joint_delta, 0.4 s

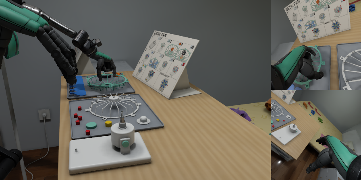R joints 106 79 -51 126 -80 89 -155, 419 -240 321, 0 0 -100, 91 42 0, 96, tips 15 -12 123, 21 106 124, 4 106 125, -13 107 122, -28 104 102. L joints 40 122 -52 119 65 -35 85, 427 536 86, 13 -12 -98, -67 -75 0, 47, tips 15 -4 124, 15 -89 125, 6 -44 74, -10 -40 66, -22 -39 60. Torso joints 160. Base. Camera 600 -621 442, -3 94 -34, 100 3 -1

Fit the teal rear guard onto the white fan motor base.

Rt500500500i500500500r500500500 L460482453352591590325500t500499500i500501500m500500500r500500499l501500500
